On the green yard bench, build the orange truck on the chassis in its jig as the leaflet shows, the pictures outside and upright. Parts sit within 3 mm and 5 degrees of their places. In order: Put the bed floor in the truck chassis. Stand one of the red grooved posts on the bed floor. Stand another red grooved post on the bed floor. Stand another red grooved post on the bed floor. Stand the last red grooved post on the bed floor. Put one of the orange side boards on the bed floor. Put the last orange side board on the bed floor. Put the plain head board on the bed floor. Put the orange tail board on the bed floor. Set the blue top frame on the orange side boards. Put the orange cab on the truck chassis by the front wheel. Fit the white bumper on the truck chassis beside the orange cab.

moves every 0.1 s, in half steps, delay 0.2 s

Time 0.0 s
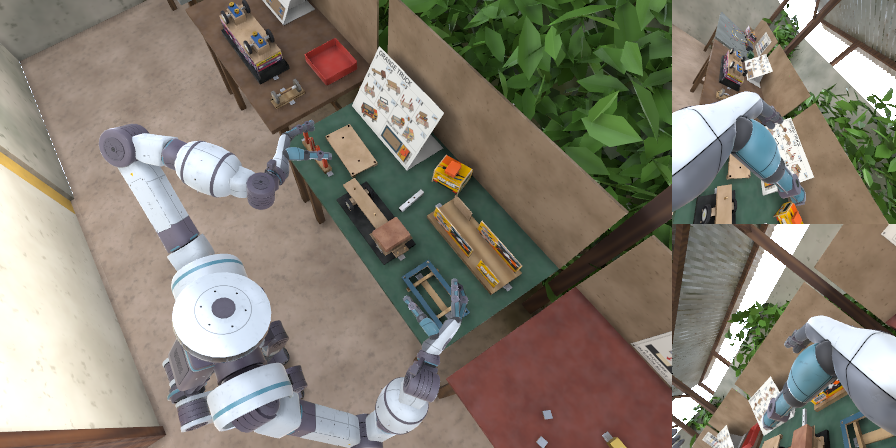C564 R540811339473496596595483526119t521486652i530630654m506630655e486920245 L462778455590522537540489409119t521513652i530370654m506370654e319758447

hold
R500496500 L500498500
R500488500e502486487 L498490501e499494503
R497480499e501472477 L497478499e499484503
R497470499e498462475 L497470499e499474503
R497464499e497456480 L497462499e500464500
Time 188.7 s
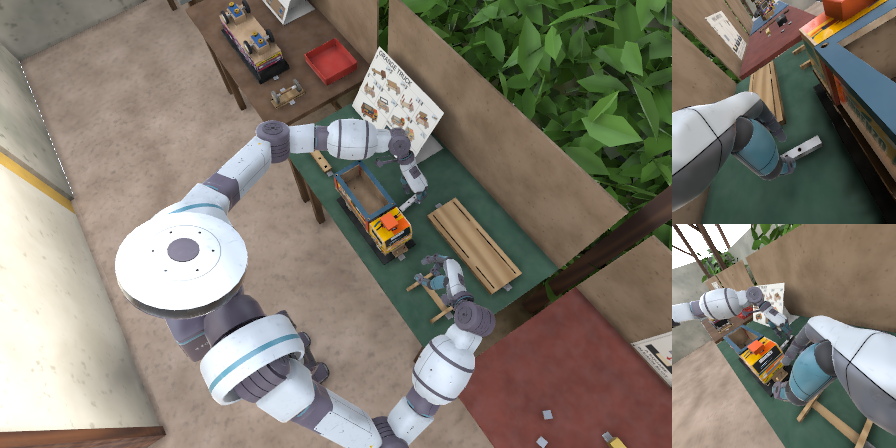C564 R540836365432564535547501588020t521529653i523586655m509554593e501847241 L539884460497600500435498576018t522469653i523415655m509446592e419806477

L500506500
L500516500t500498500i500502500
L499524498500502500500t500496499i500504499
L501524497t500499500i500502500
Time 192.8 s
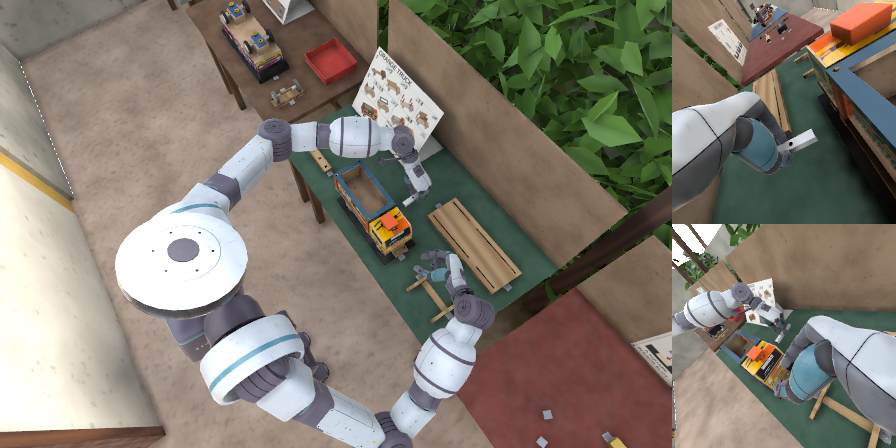C564 R540834373425552540557521579015t522533653i523582654m508554592e505847247 L544873455499600499439500579002t521457653i524424655m509445579e424801477

R509510558479534543500 L540418463499508498500e545464489
R509514558481534542500t500499500 L531448473
R510516560481536542500 L521478482500502500500
R510518560478536541500 L511498490
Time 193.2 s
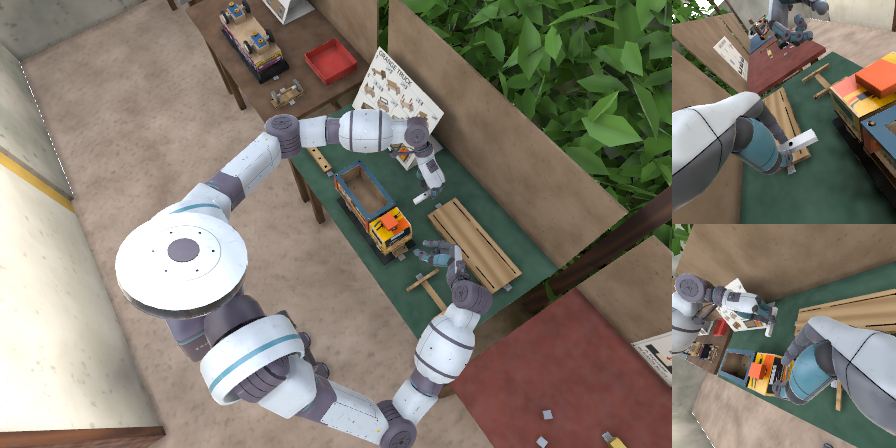C564 R542835385422534552562551559018t522531653i523585655m509554593e507848255 L553854447499600499443501582002t521457653i524424655m509445579e432794474

R510516560478536541500i499500500
R510518560477538539500 L500498500499500498500
R508524561477538539500
R510522560479538539500
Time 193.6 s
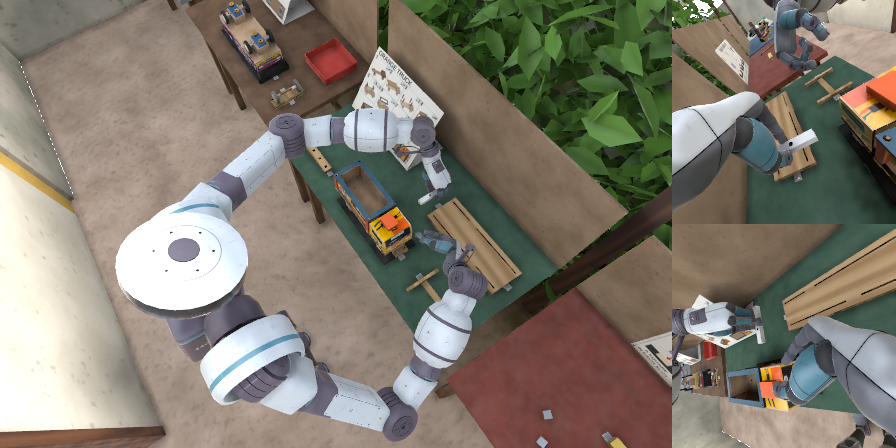C564 R545839400431518570552580531019t521531653i522585655m509554593e509850265 L555853445499600498444501583002t521457653i524424655m509445579e434794473

R509524558479538539500 Lt503487496m500499500
R508528556479540539500
R507528557479540537500
R505530553480540534500
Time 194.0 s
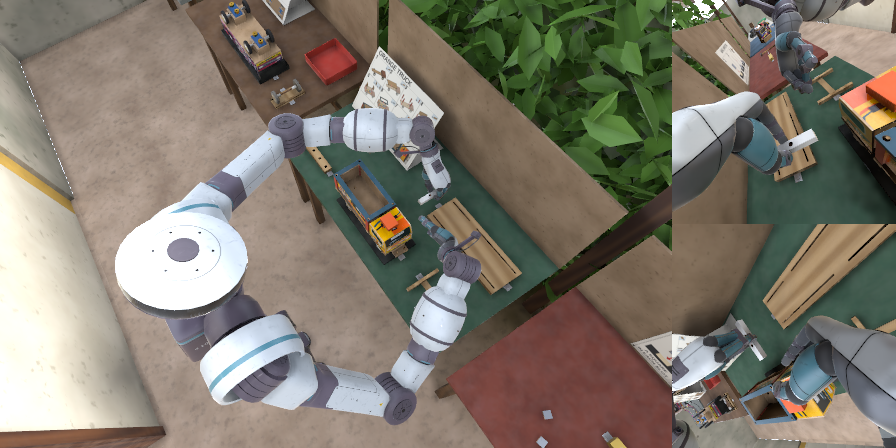C564 R548843412446512583534593509019t521531653i522585655m509554593e508853276 L555853445500600498444501583002t521457653i524424655m509444579e434795474

R503532547481536532500
R501534535485528524500
R502528525491520516500
R502518512494512508500
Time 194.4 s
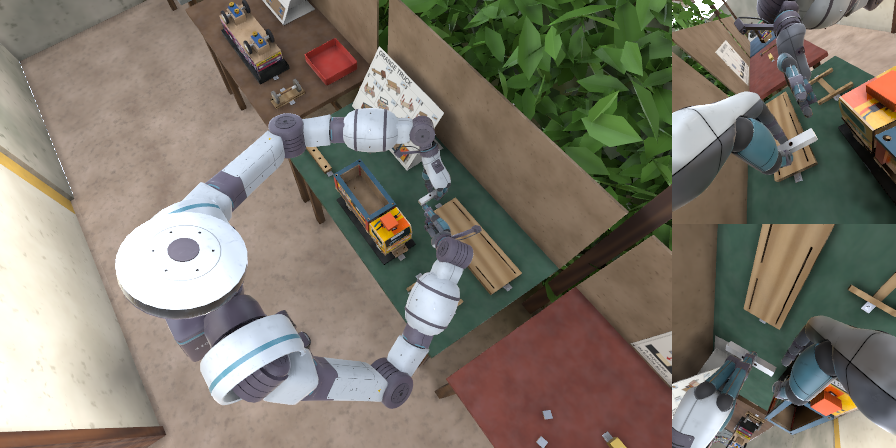C564 R550849423466513593510599490019t521531653i522585655m509554593e506855286 L555853445500600498444501583003t522457653i524424655m509444579e434795474

hold
hold
hold
R498504511 L500500500
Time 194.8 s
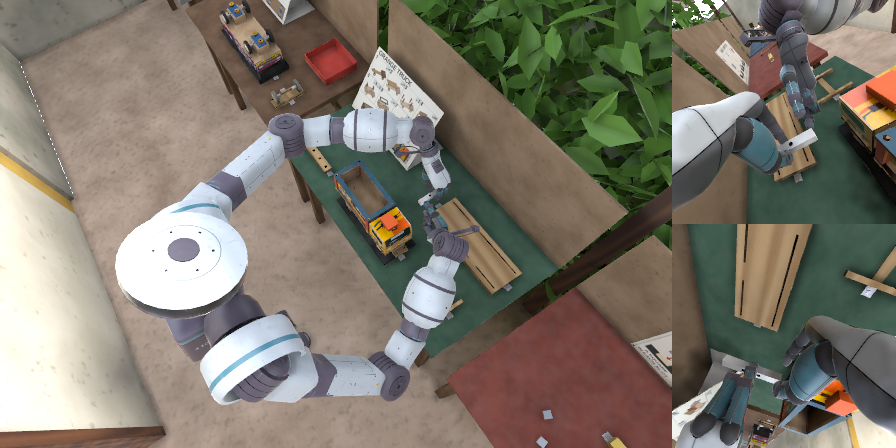C564 R551852425473514595504599486019t521531653i522585655m509554593e505855288 L555853445500600498444501583003t522457653i524424655m509444579e434795474

R493506523500498500500t500501500i500499500
R491506530t500504500i501496500
R494504532t500503500i500497500m500500499
R495504529500498500500t500499500i500499500m499500500
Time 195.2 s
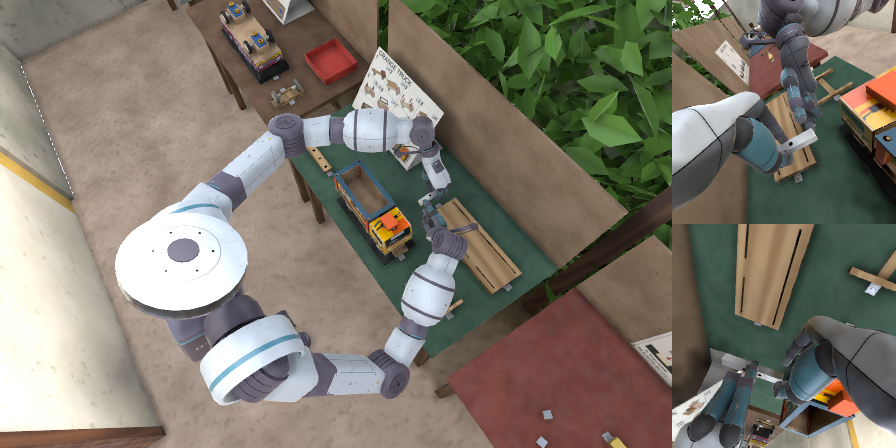C564 R549854430472514595504599486015t522533653i523583655m509554593e505855291 L555853445500600498444501583003t522457653i524424655m509444579e434795474

R494504525t500501500i500499500m499500500
R494504515t500504499i500496499m500500499
Rt500500501i500499500m501500500
R502500499t500499500
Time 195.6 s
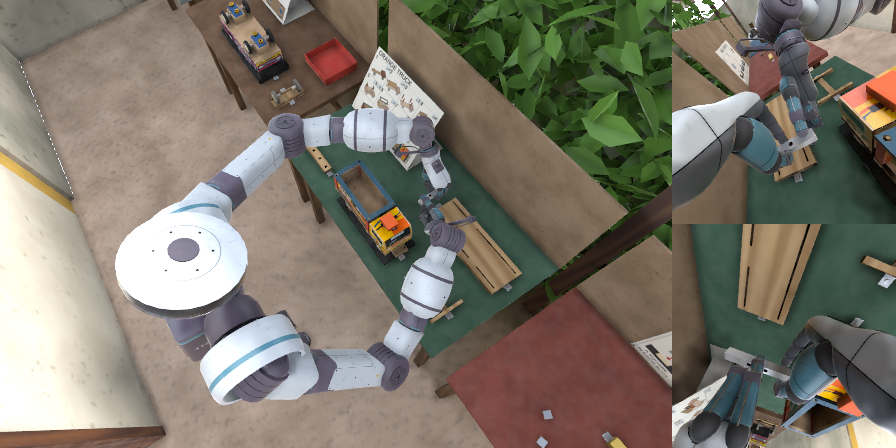C564 R548854434471514595504599486013t522534653i523581654m508554593e505855295 L555853445500600498444501583003t522457653i524424655m509444579e434795474

Rt500504499i500496499m500500498
R500500500t500501500i500500501m500500501
Rt500503501i500497501m500500501
Rt499502501i500497501
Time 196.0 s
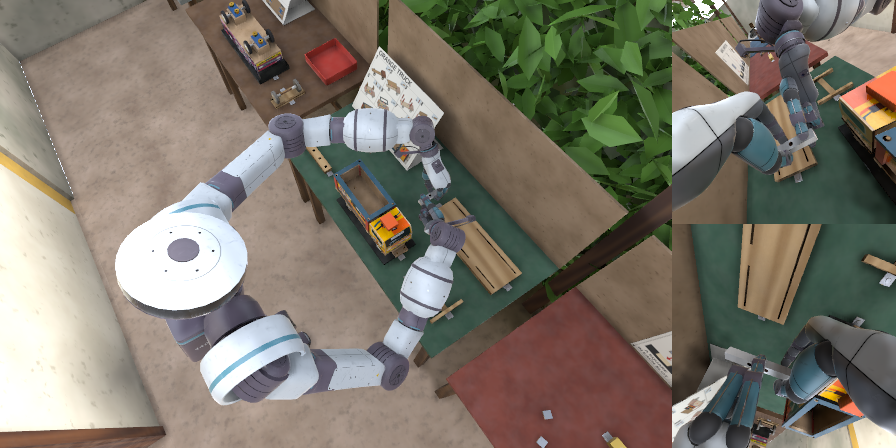C564 R549854434471514595504599486010t522536652i523579654m509554592e505855295 L555853445500600498444501583003t522457653i524424655m509444579e434795474

Rt500504500i501493500
Rt500506500i501493500
Ri501493500
Rt500501499i500497499
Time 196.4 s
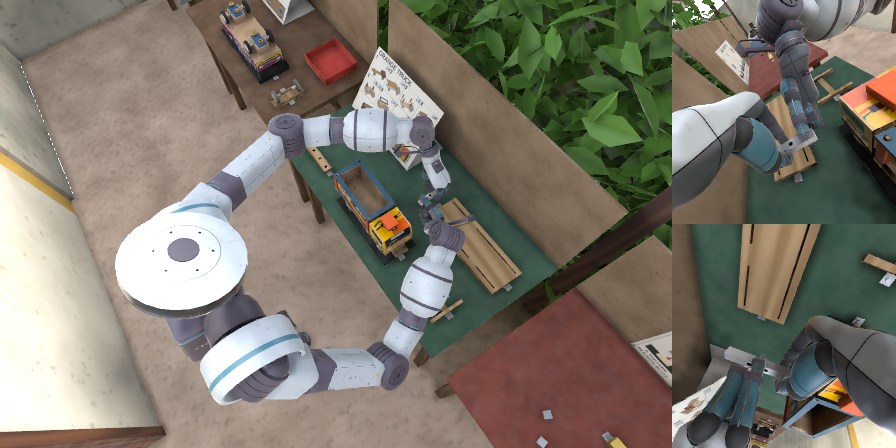C564 R549854434471514595504599486004t521539653i524574656m509554593e505855295 L555853445500600498444501583003t522457653i524424655m509444579e434795474

Rt500506498i501492497m500500498
Rt501512496i502488495m500499496
Rt501515496i502485495
Rm500500496
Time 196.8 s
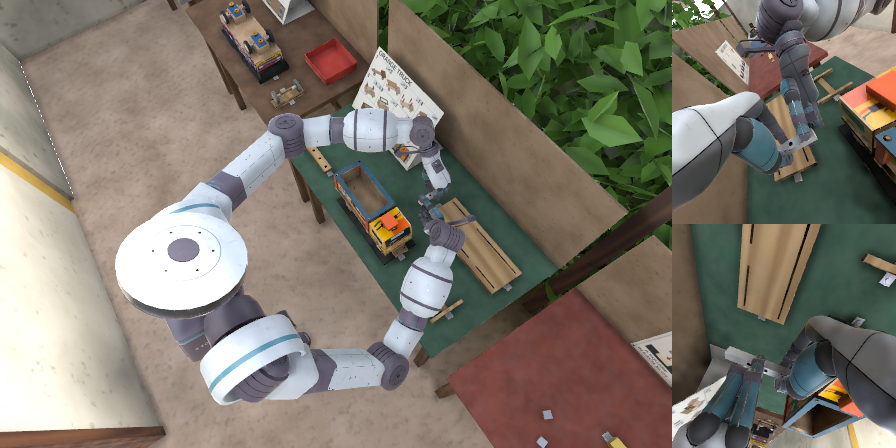C564 R549854434471514595504599486002t521540653i524572655m509554591e505855295 L555853445500600498444501583003t522457653i524424655m509444579e434795474

Rm500500496
Rm500500496
Rm500500496
hold
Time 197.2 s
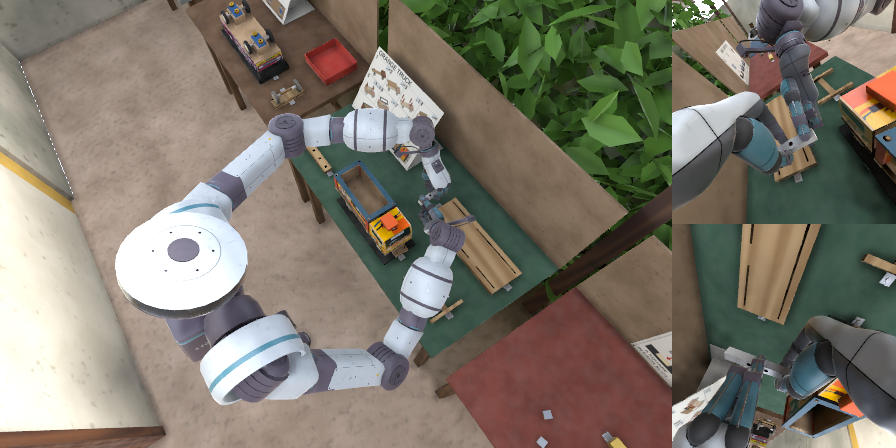C564 R549854434471514595504599486001t521541653i524572655m509554586e505855295 L555853445500600498444501583003t522457653i524425655m509444579e434795474

Rm500500496 Lt502490498i502511497
Lt501497499i501504499
Lt500500499i500499500
Rm500501498 Lt500500499
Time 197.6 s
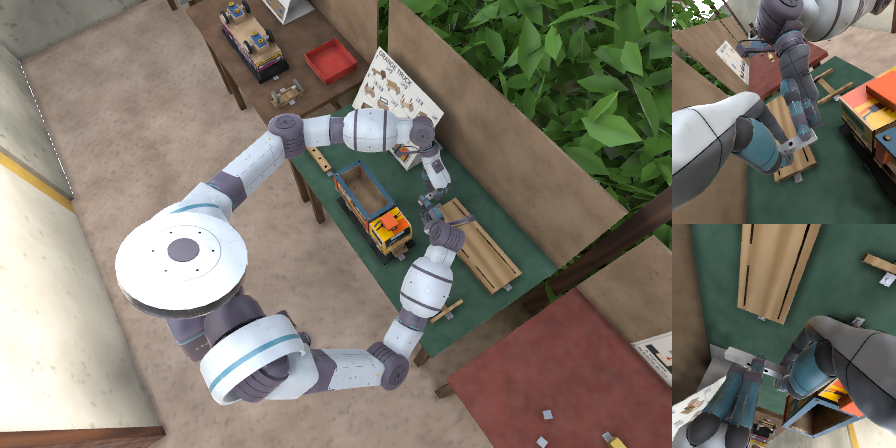C564 R549854434471514595504599486001t521541653i524572655m509554581e505855295 L555853445500600498444501583003t522458653i524424655m509444579e434795474

Lt500501500i500499500
Li500499500
Lt500503500i499497499
Lt500507500i499494499m500501503
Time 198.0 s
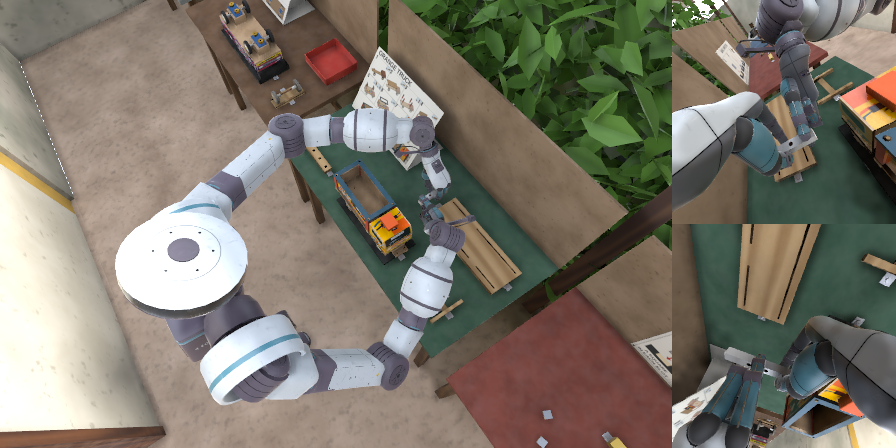C564 R549854434471514595504599486002t521541653i524572655m509555579e505855295 L555853445500600498444501583006t522460653i524422655m509444579e434795474

Lt500510500i499492500m500501504
Lm500501509
Lm500501509
Lm500500508
